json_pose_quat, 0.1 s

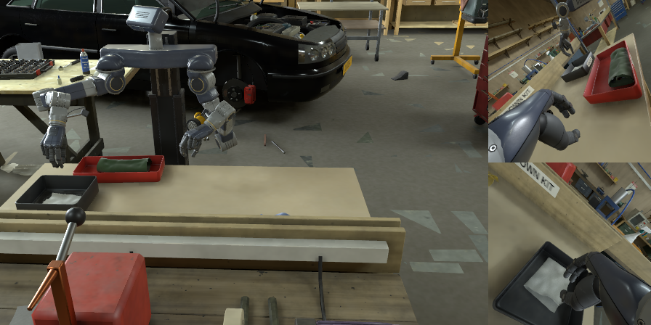R 618 -263 982, 1 0 -100, 100 -1 1, 22, tips 15 28 125, 24 66 126, 6 65 125, -10 40 66, -22 39 59. L 401 185 927, 21 -27 -94, -58 74 -34, 30, tips 15 -24 125, 24 -69 125, 6 -69 125, -10 -40 66, -21 -39 60. Base. Camera 2215 511 1744, -90 -5 -43, -5 100 -1
{"right": {"position": [0.618, -0.263, 0.982], "rotation": [0.003, 0.710, 0.704, 0.002], "gripper": 0.022, "thumb": [0.015, 0.028, 0.125], "index": [0.024, 0.066, 0.126], "middle": [0.006, 0.065, 0.125], "ring": [-0.010, 0.040, 0.066], "little": [-0.022, 0.039, 0.059]}, "left": {"position": [0.401, 0.185, 0.927], "rotation": [0.056, -0.321, 0.931, -0.163], "gripper": 0.030, "thumb": [0.015, -0.024, 0.125], "index": [0.024, -0.069, 0.125], "middle": [0.006, -0.069, 0.125], "ring": [-0.010, -0.040, 0.066], "little": [-0.021, -0.039, 0.060]}, "base": [0.000, 0.000, 0.000]}

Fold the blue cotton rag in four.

{"right": {"position": [0.611, -0.263, 0.988], "middle": [0.007, 0.066, 0.125], "little": [-0.021, 0.039, 0.059]}, "left": {"position": [0.401, 0.186, 0.927], "middle": [0.006, -0.070, 0.125], "ring": [-0.010, -0.040, 0.067], "little": [-0.021, -0.039, 0.059]}}
